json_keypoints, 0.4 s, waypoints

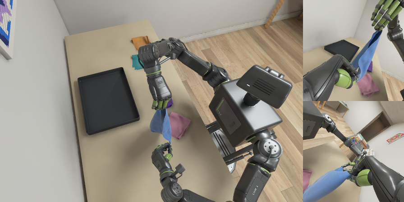R 447 -78 1163, 14 18 -97, -21 97 15, 0, tips 12 40 125, 21 49 125, 4 47 125, -12 47 122, -28 49 109. L 456 49 997, -65 -55 -53, -62 78 -5, 0, tips 15 -37 124, 20 -50 125, 4 -46 125, -13 -47 122, -28 -49 110. Base. Camera 618 275 1835, -18 -49 -85, -94 33 0
{"right": {"points": [430.5, -99.1, 1280.3, 449.3, -87.5, 1161.9, 445.1, -68.2, 1164.9], "thumb": [12.1, 40.5, 124.8], "index": [20.9, 49.4, 125.3], "middle": [4.4, 46.9, 125.2], "ring": [-12.3, 47.1, 121.7], "little": [-27.9, 49.0, 109.4]}, "left": {"points": [533.3, 114.5, 1060.5, 449.4, 56.4, 996.6, 461.8, 40.8, 997.6], "thumb": [15.0, -36.5, 123.8], "index": [20.1, -50.5, 125.4], "middle": [4.4, -45.6, 124.9], "ring": [-12.7, -46.7, 122.0], "little": [-28.0, -48.8, 109.6]}, "base": [0.0, 0.0, 0.000]}

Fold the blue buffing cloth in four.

{"right": {"points": [448.9, -99.3, 1269.0, 465.4, -93.4, 1149.9, 467.0, -73.6, 1152.7], "thumb": [16.6, 60.5, 117.0], "index": [19.7, 38.9, 120.6], "middle": [4.7, 42.4, 122.8], "ring": [-12.3, 47.7, 121.7], "little": [-27.5, 49.6, 109.4]}, "left": {"points": [532.0, 138.6, 1092.0, 465.9, 77.1, 1012.3, 480.2, 63.2, 1013.6], "thumb": [16.9, -51.9, 118.1], "index": [19.9, -41.0, 121.8], "middle": [4.8, -42.0, 123.1], "ring": [-12.7, -46.6, 122.0]}, "base": [0.1, 0.0, 0.000]}
